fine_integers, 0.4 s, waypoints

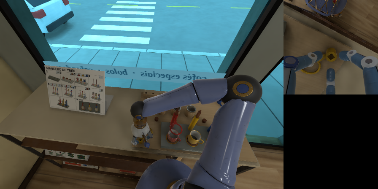R 309 204 58, 0 -1 -100, 5 100 -1, 38, tips 0 -27 146, 23 13 147, -23 13 146. Base. Camera 20 161 698, 69 9 -71, 12 -99 0
30872,20377,5757,-778,-31380,138,3756,0,-2688,14628,2317,1350,14659,-2308,1329,14646,0,0,0

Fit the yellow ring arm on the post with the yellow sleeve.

30814,20409,3185,-654,-31461,138,3793,0,-2653,14617,2346,1364,14668,-2337,1338,14655,-1,-15,-2
